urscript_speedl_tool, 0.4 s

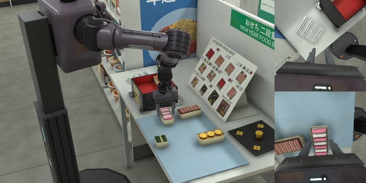R 81 928 1406, 0 100 0, -98 0 -19, 63. L -163 803 1834, 29 95 -15, -45 0 -89, 31. Base. Camera 980, -3 50 87, 100 6 0

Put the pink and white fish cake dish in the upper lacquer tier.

speedl(in_tool([0.000, -0.001, 0.001, 0.00, 0.00, 0.00]), a=5) # right
rq_move(123) # right
speedl(in_tool([0.000, 0.000, 0.000, 0.00, 0.00, 0.00]), a=5) # left
rq_move(184) # left
set_base([0.000, 0.000, 0.000])
